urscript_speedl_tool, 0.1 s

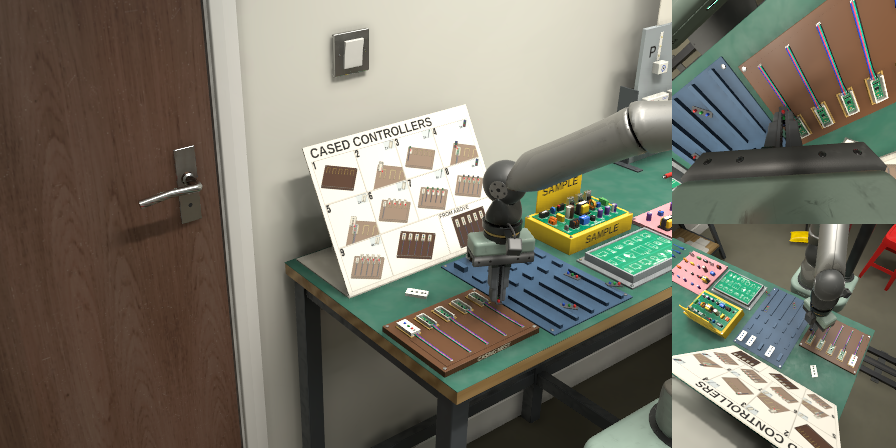R 280 816 1321, 0 100 0, -99 0 -14, 4. Camera 857, -1 45 89, 100 2 0

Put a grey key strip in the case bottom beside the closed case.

speedl(in_tool([0.019, 0.262, -0.016, 0.02, -0.01, -0.86]), a=5)
rq_move(255)
